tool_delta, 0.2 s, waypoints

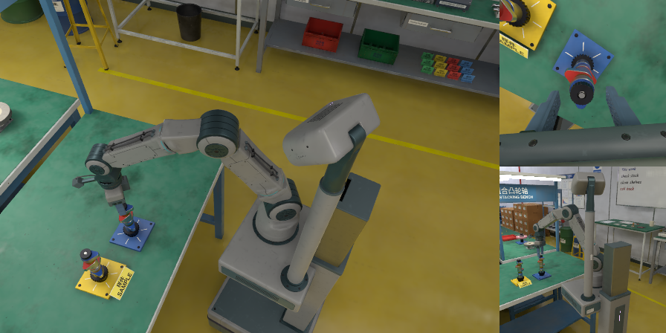R -358 1019 631, 1 100 0, -36 1 93, 59. Base. Camera 1221, 4 79 62, 100 -6 0

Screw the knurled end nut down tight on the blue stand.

R468517464500500500500 B500500500
